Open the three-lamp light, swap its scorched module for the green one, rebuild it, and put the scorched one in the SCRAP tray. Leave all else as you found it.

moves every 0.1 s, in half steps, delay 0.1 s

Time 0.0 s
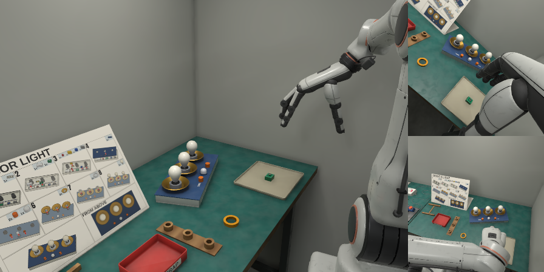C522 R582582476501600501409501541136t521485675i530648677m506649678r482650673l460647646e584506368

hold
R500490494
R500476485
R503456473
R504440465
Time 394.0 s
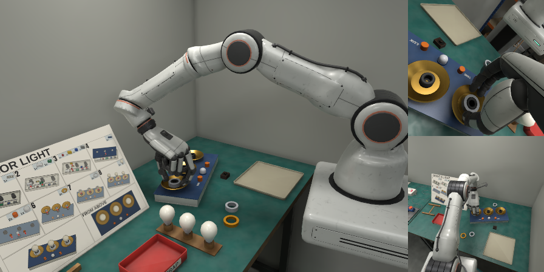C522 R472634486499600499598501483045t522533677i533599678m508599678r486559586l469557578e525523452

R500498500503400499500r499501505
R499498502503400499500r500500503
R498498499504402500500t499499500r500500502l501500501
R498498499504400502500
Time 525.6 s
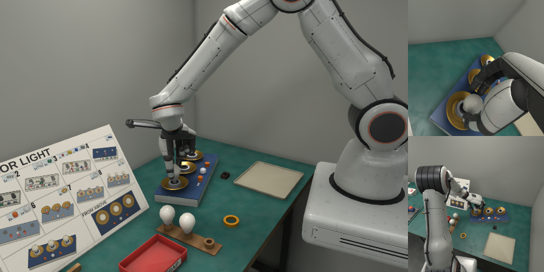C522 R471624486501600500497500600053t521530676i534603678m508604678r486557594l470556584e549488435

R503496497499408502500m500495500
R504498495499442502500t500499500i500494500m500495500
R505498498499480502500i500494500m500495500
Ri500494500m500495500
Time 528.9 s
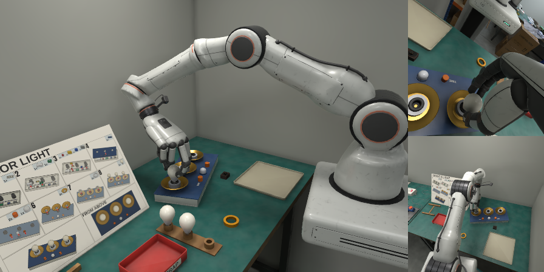C522 R473625486500600500583500445042t521532677i534594679m509595679r486560580l469560572e528522457

R498498499503404499500t501498500i500509499r500497508l500498505
R499498502503402499500t501501500i500504500m500503500r500498505l502497508
R500498500503402499500r500499504
R500498500503402499500i500499500r500500503l501498504
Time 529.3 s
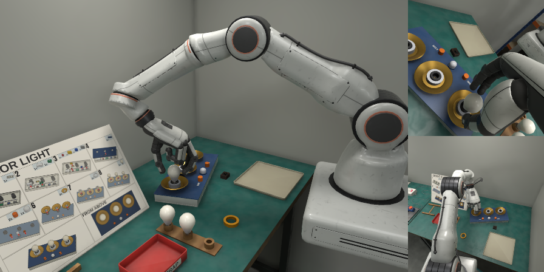C522 R472625486499600499599501514055t521528677i534604678m509605678r486558586l469557579e528514446

R500496500503404499500t500501500m500499500l500500503
R501496498503404499500r500500503l500500502
R501496498502404501500r500500503l501500502
R501498498502404501500r500500503
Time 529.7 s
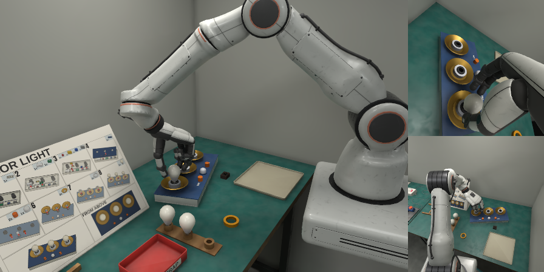C522 R471625486500600499564500577053t521530677i534603678m509603678r486558590l469556584e536500437

R503498499502402501500r500500503
R503496499502402501500
R503496499501402503500t500503500i500497500m500497500
R502498496501404503500t500505500i500495500m500494500
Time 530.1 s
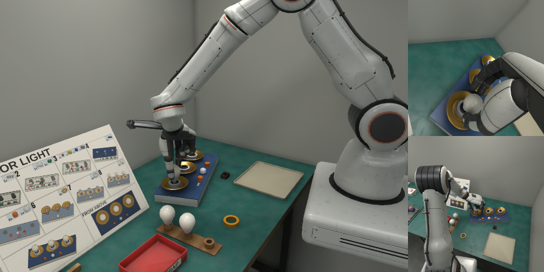C522 R471625486501600500495500600052t521530677i534603678m509603678r486557593l470556585e549488435

R504498495499412502500i500495500
R506498496499446502500t500499500i500495500m500494500
Ri500495500m500494500
Ri500495500m500494500
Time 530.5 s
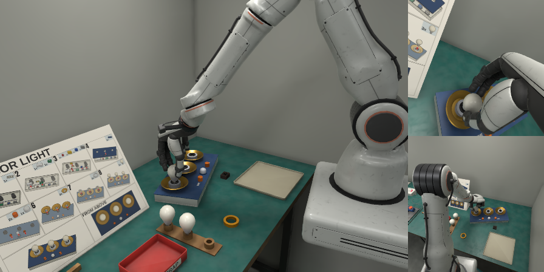C522 R472625485501600500439500579043t522533677i534597678m509597678r486557594l470556585e559482437

Ri500495500m500499500
Ri500495500m500500499
Ri500495500
Rt500504500i499499500m500496499
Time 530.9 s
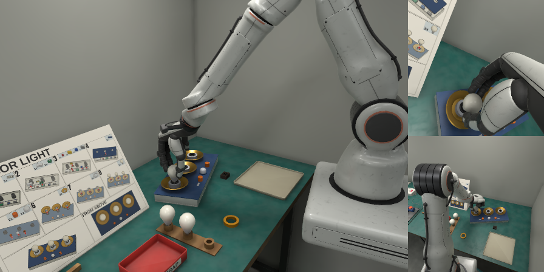C522 R471625485500600500439500579041t521531677i534591678m509595678r486557594l470556585e559482437

Rt500510498i499496498m500493498r500500497l500500497
R503498499500506500500t501516497i499493497m499491497r500500496l501500496
R502498501500540500500t501518496i499491497m499490496r500500496
R502498501500576500500r500500496l501501496
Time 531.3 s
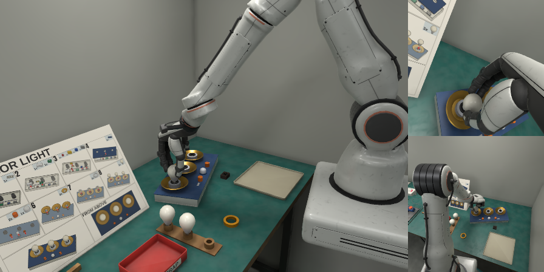C522 R471625485500600500440500580036t522535676i534591678m509593678r486557591l470556582e559482437

R502498501500594500500t501518496m500489497r500500496
R502498501500598500500r500501496l501501497
R503498499501596498500r500501496l500501497
R503498499499596497500r500501496l500501497
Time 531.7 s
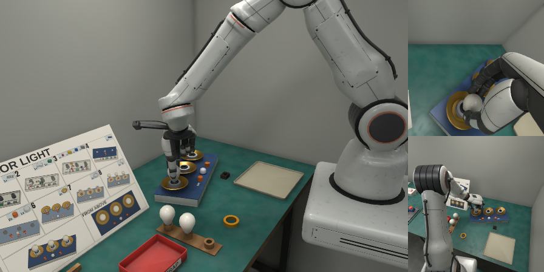C522 R471625486499600500501500600035t521535676i534589677m509592678r486558586l470557578e549488434

R502498501498598499500
R502498501498598499500m499489496r499501497l500501497
R502498501498596499500
R503500499498598499500t505517496m499488495r499502498l500501498
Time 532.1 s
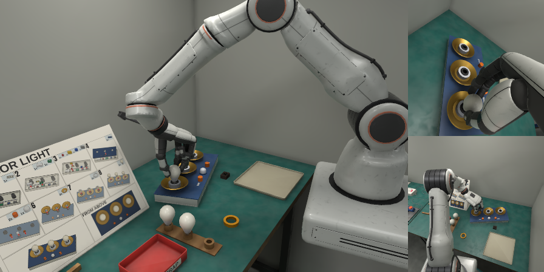C522 R472625486499600501568500574034t519535676i534589677m509593679r486558582l470558575e536500437

R503500499498596499500
R503500499497598501500t509516496r500502498l500501499
R503502499497600501500
R503504497496598500500
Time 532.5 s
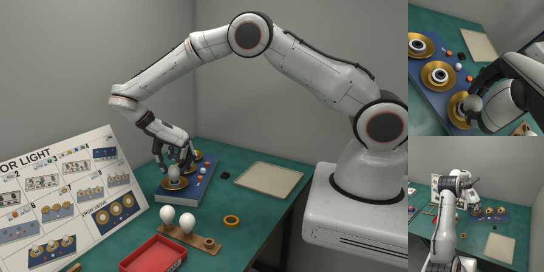C522 R472624487500600502600500509033t520537675i534589677m509594678r486560580l469559573e528515446

R503504497497596501500t506515497m499486495
R503504497497592503500
R501502498497558503500
hold
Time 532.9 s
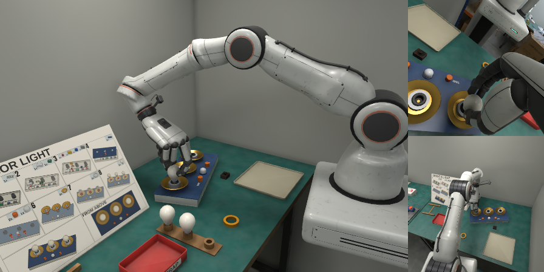C522 R473624486501600501582500442033t521537675i534588677m509593678r486561579l469560572e528522457

hold
hold
Rt503508499i499496499m500494498
Rt499500500i500499500m500499500
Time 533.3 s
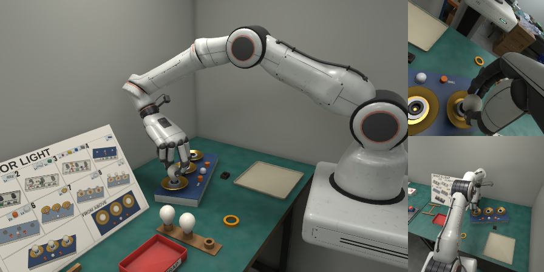C522 R473624486500600500576500435033t520537676i534589677m509593678r486561579l469560572e529522459

Rt500499500i500501500m500501500
Rt500499500i500502500m500502500
Rt501498500i500502500m500502500
R502502501t500497500i500502500m500502500
Rt501491500i499513500m500511499r500498505l501497503
